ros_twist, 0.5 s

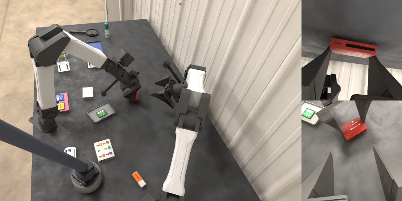R 464 36 100, -26 73 -64, 94 35 2, 75. L 430 138 19, 45 -48 -76, 73 68 0, 69. Camera -168 -325 800, 58 35 -73, 58 -81 8

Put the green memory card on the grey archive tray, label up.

right_twist: {linear: {x: 0.000, y: 0.000, z: 0.000}, angular: {x: 0.00, y: 0.00, z: 0.00}}
right_gripper: {position: 0.075}
left_twist: {linear: {x: -0.014, y: 0.078, z: -0.002}, angular: {x: 0.03, y: 0.02, z: 1.06}}
left_gripper: {position: 0.065}
